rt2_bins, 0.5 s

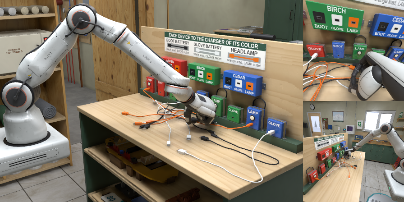R 718 -231 14, 16 41 -90, 94 -33 2, 0, tips 24 55 155, 27 73 157, 9 63 90, -14 59 80, -31 59 73. Base. Camera -276 -1300 570, 55 78 -30, 81 -58 -2

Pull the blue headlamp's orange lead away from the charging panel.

0 124 118 131 128 128 128 254 128 128 128 128 128 128 128 128 128 127 129 128 128 128 128 128 128 128
